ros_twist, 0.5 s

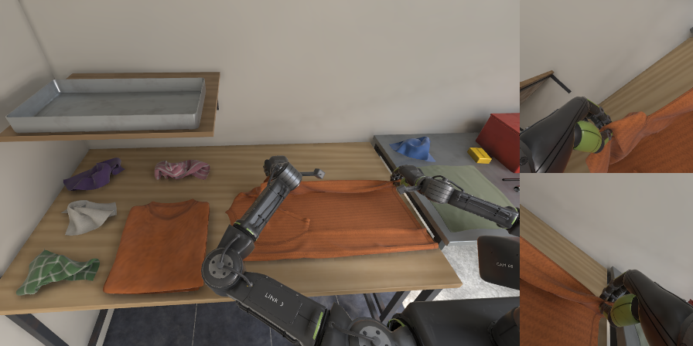R 646 -149 57, 45 0 -89, 89 0 45, 0, tips 17 44 122, 22 59 126, 3 58 125, -13 52 122, -28 54 110. L 609 316 134, 35 2 -94, -94 -4 -35, 0, tips 15 -46 122, 23 -59 126, 4 -57 125, -12 -53 122, -28 -55 109. Base. Camera -123 436 777, 76 -5 -65, -6 -100 1

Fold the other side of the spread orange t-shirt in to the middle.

right_twist: {linear: {x: -0.035, y: -0.001, z: -0.007}, angular: {x: -0.01, y: -0.28, z: 0.00}}
right_gripper: {position: 0.000}
right_thumb: {thumb_x: 0.000, thumb_y: 0.000, thumb_z: 0.000}
right_index: {index_x: 0.000, index_y: 0.000, index_z: 0.000}
right_middle: {middle_x: 0.000, middle_y: 0.000, middle_z: 0.000}
right_ring: {ring_x: 0.000, ring_y: 0.000, ring_z: 0.000}
right_little: {little_x: 0.000, little_y: 0.000, little_z: 0.000}
left_twist: {linear: {x: -0.105, y: 0.002, z: -0.044}, angular: {x: 0.03, y: -0.24, z: 0.29}}
left_gripper: {position: 0.000}
left_thumb: {thumb_x: 0.000, thumb_y: 0.000, thumb_z: 0.000}
left_index: {index_x: 0.000, index_y: 0.000, index_z: 0.000}
left_middle: {middle_x: 0.000, middle_y: 0.000, middle_z: 0.000}
left_ring: {ring_x: 0.000, ring_y: 0.000, ring_z: 0.000}
left_little: {little_x: 0.000, little_y: 0.000, little_z: 0.000}
cmd_vel: {linear: {x: 0.000, y: 0.000}, angular: {z: 0.000}}
